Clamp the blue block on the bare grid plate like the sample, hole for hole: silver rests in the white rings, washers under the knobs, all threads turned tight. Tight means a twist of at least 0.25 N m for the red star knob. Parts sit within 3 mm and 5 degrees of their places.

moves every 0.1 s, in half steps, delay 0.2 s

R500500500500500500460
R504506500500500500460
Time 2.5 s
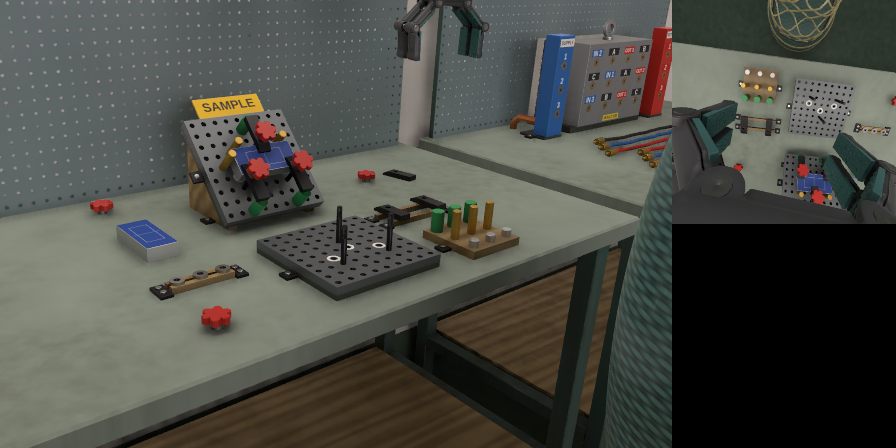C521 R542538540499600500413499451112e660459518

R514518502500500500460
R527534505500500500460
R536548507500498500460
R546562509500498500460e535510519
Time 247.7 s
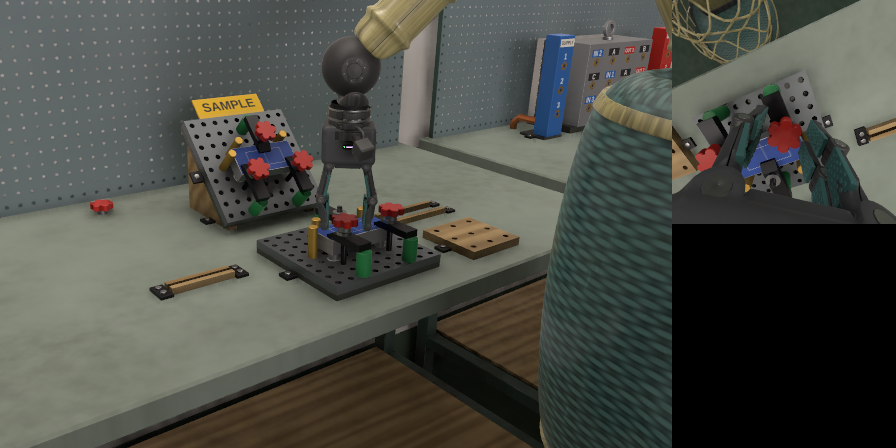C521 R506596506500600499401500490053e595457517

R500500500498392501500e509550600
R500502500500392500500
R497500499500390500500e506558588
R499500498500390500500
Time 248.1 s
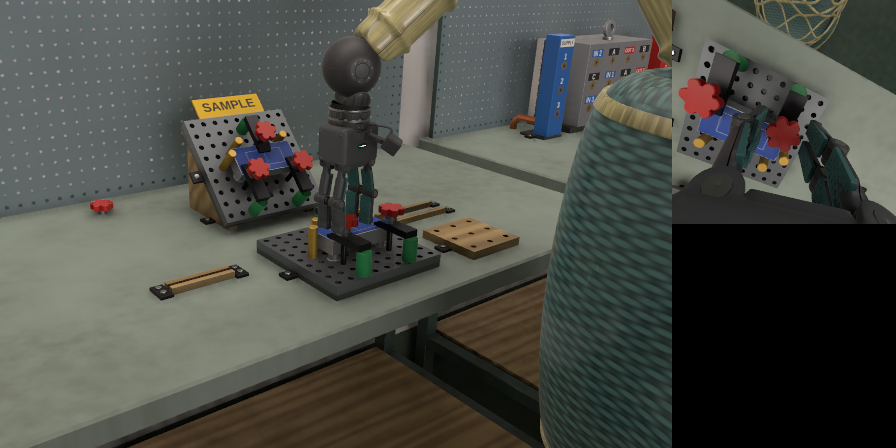C521 R506596506500600499440499420053e597466538

R500500500500390500500e501562579
R500500500500390500500
R499502498500390500500e500564566
R499502498500392500500
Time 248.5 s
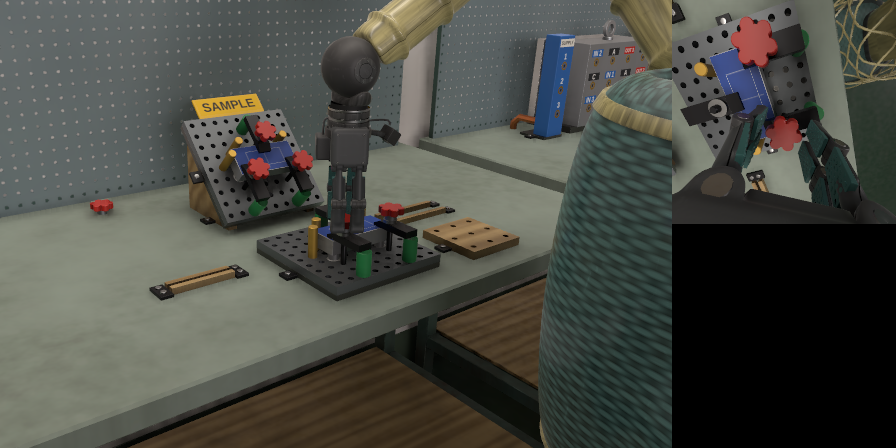C521 R506596506500600499520499402053e598479556

R500500500500392500500e499562554
R500500500500390500500
R500502500500390500500e497560546
R499500498500398500460
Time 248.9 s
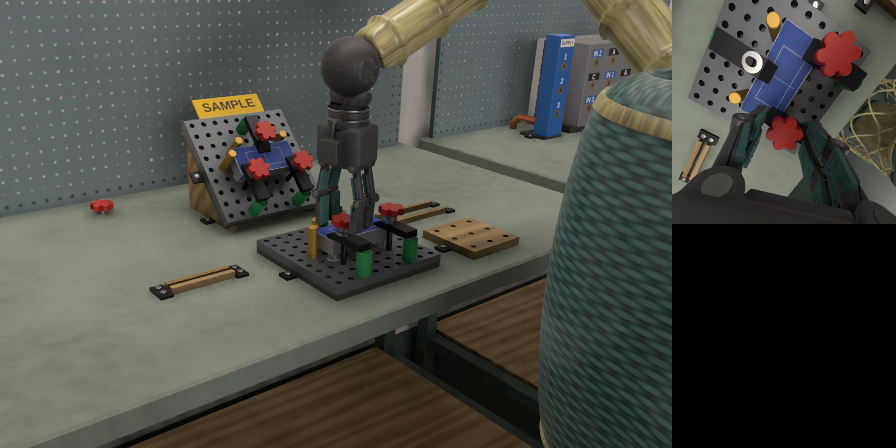C521 R506596506500600499580500440053e598492569

R499502498500436500460
R500502500500486500460
R497500499500544500490e502484490
R497500499500588500490
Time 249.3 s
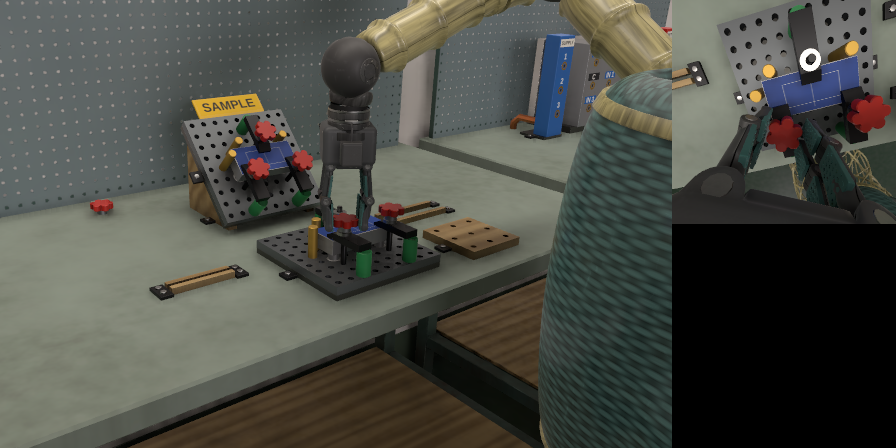C521 R506596506500600499599500516039e597502576

R499500498500608500490e505446463
R499500498500608500500
R499500498500580500500
R499500498500556500500e502470475
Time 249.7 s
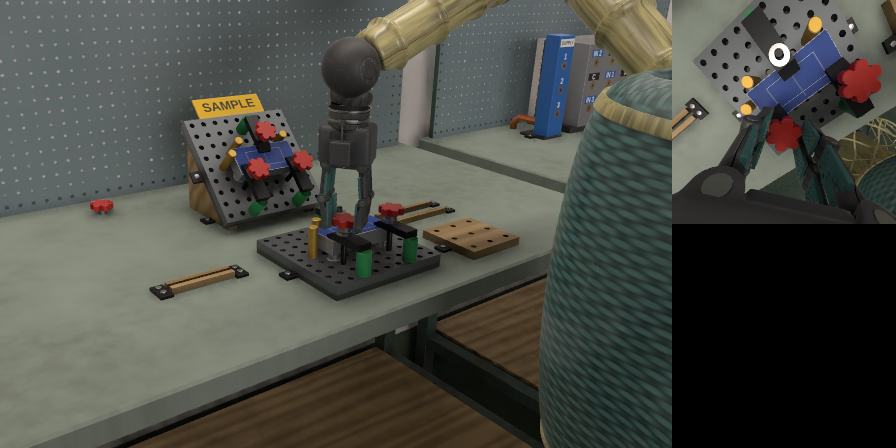C521 R506596506500600499593500463039e598495571

R499500498500540500500
R499500498500538500500
R499500498500538500500
R499500498500542500500e500480480
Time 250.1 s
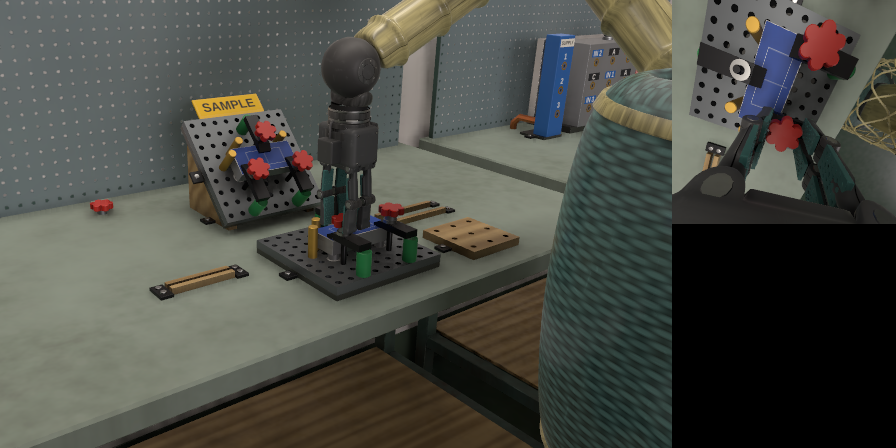C521 R506596506500600499566499425039e598488565

R499500498500566500500
R499500498500596500500e498448444
R499500498500610500500
R499500498500610500500e497442422
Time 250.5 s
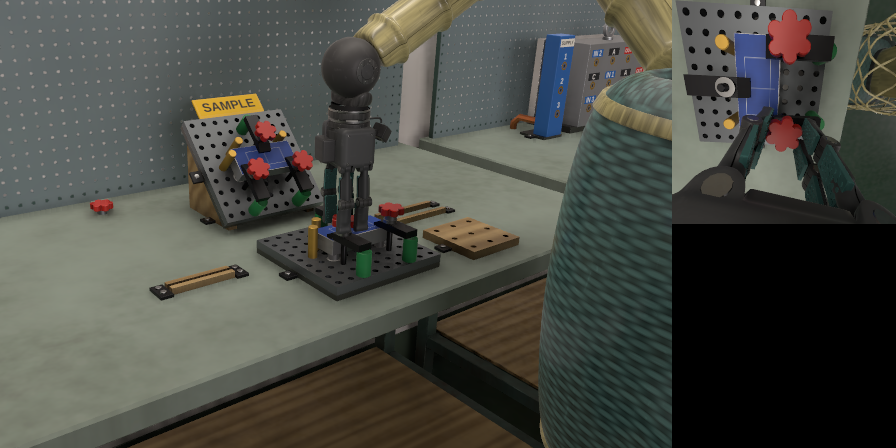C521 R506596506500600499534499406038e598482559

R499500498499610498500
R501500497499604498500e492448417
R501500497502580499500
R501500497502552499500
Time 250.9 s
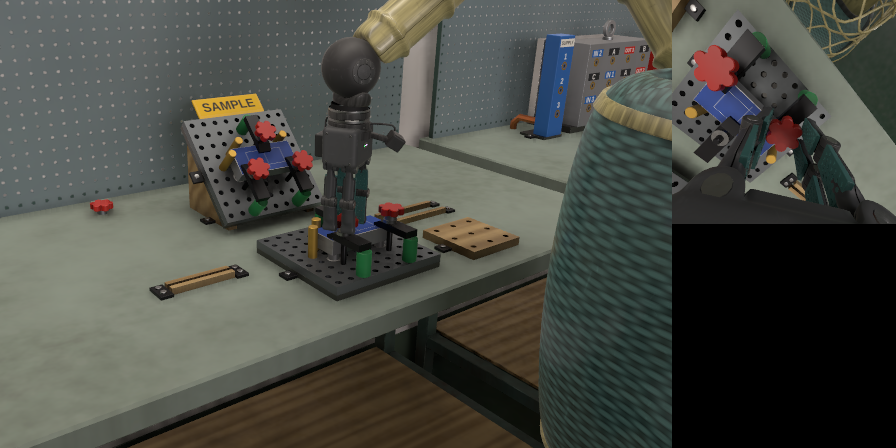C521 R506596506500600499463499407039e598469543

R501500497500540500500e496486469
R501500497500536500500
R501500497499536498500
R501500497499540498500
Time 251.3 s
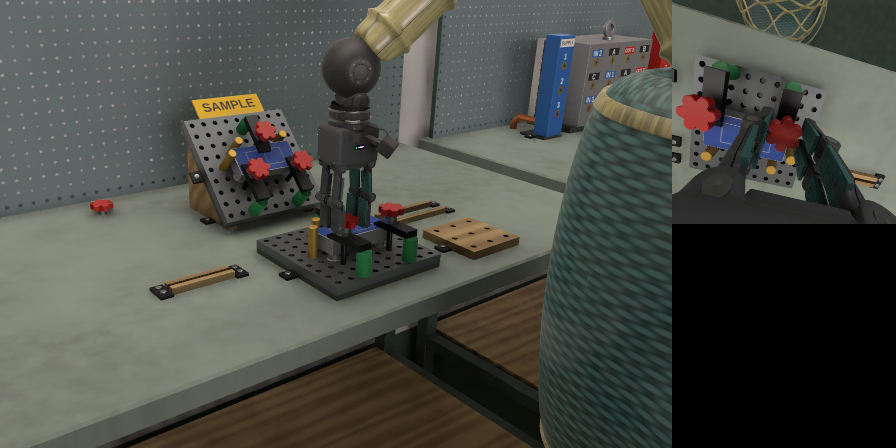C521 R505596506499600499418499443038e597463532

R501500497501566497500e492478440
R503500496501594497500
R503500496501606497500
R503498496501604497500e483478402
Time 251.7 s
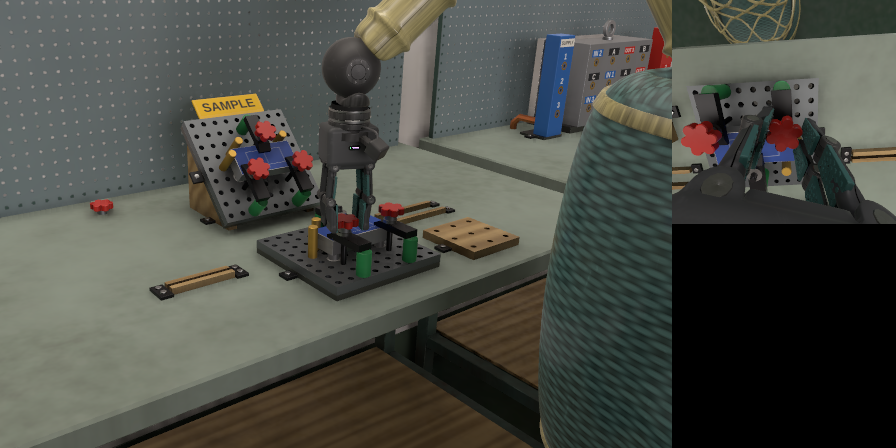C521 R505596506499600499403499477038e595459522

R503498496500580496500
R503498496500552496500
R503498496498538496500
R503498496498536496500
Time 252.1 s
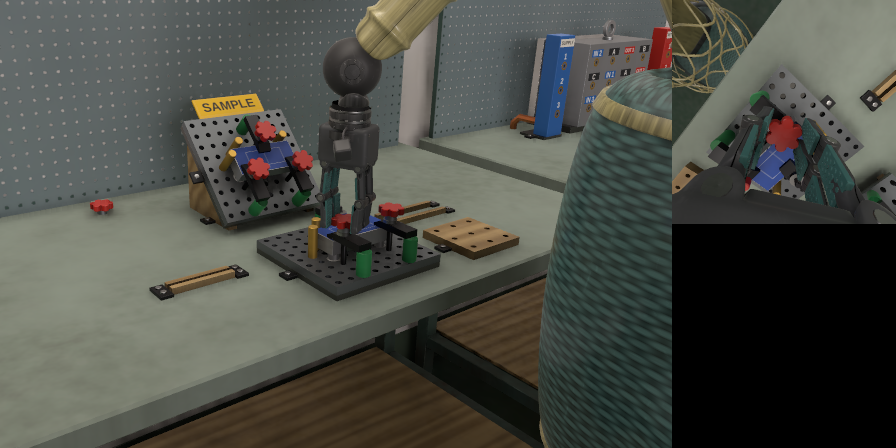C521 R505596506498600499410499543038e592454503

R503498496498534496500
R502498495498532496500
R502498495498520496500
hold
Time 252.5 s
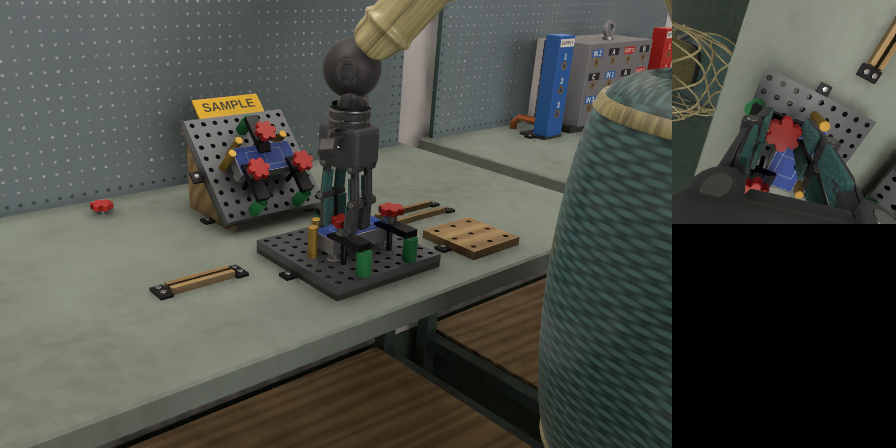C521 R505596506499600500429499570038e591453494

hold
R500500500500500500500
hold
hold
